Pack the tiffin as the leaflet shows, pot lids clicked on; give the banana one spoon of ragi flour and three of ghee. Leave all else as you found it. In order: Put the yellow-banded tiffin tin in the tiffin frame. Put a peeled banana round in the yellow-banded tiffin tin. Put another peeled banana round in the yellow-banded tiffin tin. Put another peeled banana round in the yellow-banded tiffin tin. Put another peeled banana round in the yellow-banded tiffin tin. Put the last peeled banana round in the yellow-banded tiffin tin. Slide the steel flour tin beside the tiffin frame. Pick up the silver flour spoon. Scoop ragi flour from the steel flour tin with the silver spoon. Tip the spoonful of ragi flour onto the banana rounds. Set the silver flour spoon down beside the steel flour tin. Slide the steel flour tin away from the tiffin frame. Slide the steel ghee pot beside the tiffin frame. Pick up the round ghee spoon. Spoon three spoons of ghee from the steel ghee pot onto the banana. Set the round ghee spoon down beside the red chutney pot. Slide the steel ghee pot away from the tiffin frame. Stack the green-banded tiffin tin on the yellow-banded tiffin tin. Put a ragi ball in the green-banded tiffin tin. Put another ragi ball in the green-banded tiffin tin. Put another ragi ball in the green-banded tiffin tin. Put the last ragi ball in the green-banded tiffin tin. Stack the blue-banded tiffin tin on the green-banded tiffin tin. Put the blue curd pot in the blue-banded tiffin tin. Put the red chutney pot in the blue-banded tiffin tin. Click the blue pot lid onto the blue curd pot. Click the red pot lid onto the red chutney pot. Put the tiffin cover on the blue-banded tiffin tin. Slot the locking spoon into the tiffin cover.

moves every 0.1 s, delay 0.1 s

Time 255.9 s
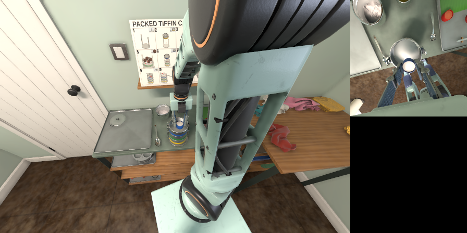C548 R508628350500600500600500508039e516504282 E480548

hold
hold
hold
hold
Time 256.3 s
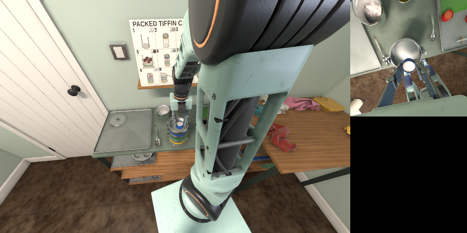C548 R508628351500600500600500508039e516504282 E480548

hold
hold
hold
hold
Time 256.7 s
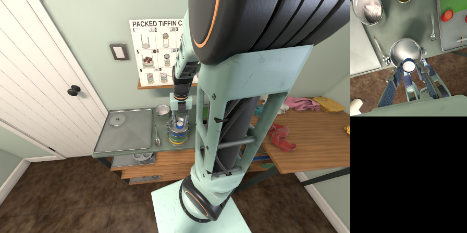C548 R508628351500600500600500508039e516504282 E480548

hold
hold
hold
hold
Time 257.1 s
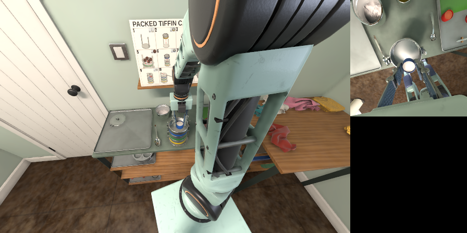C548 R508628351500600500600500508039e516504282 E480548

hold
hold
hold
hold
